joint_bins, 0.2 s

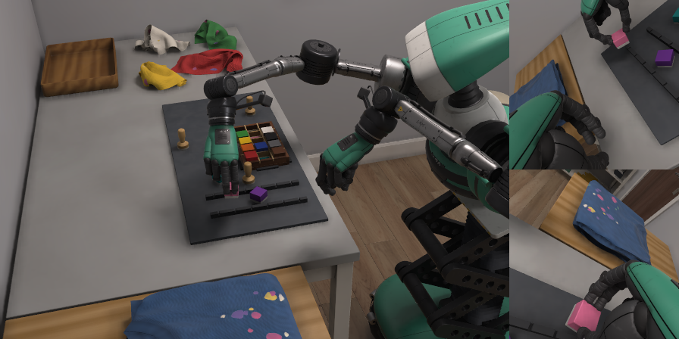R joints 125 21 -96 56 127 -69 -46, 677 -29 908, 2 1 -100, 21 98 1, 27, tips 15 25 124, 23 67 125, 6 67 125, -10 40 60, -21 40 55. L joints 152 50 -100 130 89 -83 80, 463 94 942, -2 0 -100, -100 1 2, 15, tips 15 -32 125, 24 -62 126, 6 -62 125, -10 -40 66, -21 -39 59. Torso joints 91. Base. Camera 860 1093 1721, -17 -81 -56, -97 24 -4

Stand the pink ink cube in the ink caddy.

129 156 133 154 126 120 125 33 128 128 128 128 128 128 128 128 128 128 129 127 128 128 127 128 129 128 128 128 128 128 41 128 128 128 128 128 128 128 128 128 128 128 128 128 128 128 128 128 128 128
